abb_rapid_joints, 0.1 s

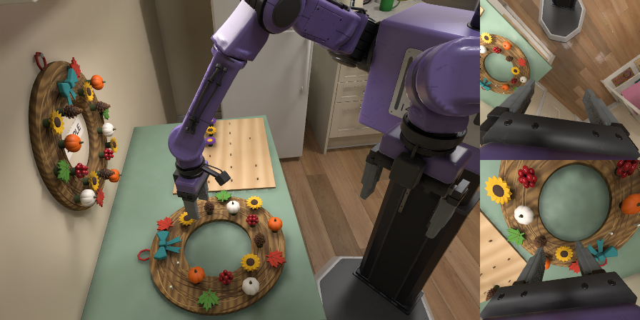R joints 124 3 -18 98 36 -35 31, 486 -372 107, 0 0 -100, 85 52 0, 58. L joints 134 29 67 116 98 91 -133, 383 55 361, 0 0 -100, 0 100 0, 94. Torso joints 839. Base. Camera 769 146 738, -49 -59 -64, -74 67 -5
T_ROB_R: MoveAbsJ [123.9,2.8,-18.0,97.7,35.9,-34.8,31.3], vmax, fine, tool0;
T_ROB_R: g_MoveTo 58.3;
T_ROB_L: MoveAbsJ [134.1,29.4,67.0,115.6,98.1,91.4,-133.0], vmax, fine, tool0;
T_ROB_L: g_MoveTo 94.0;
Set_torso [838.7];
Set_base [0.0,0.0,0.0];

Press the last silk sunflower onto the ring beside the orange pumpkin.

T_ROB_R: MoveAbsJ [126.8,10.4,-22.1,102.6,33.8,-31.6,24.4], vmax, fine, tool0;
T_ROB_L: MoveAbsJ [134.1,29.3,67.0,115.5,98.1,91.4,-133.0], vmax, fine, tool0;
Set_base [-0.1,0.1,0.0];
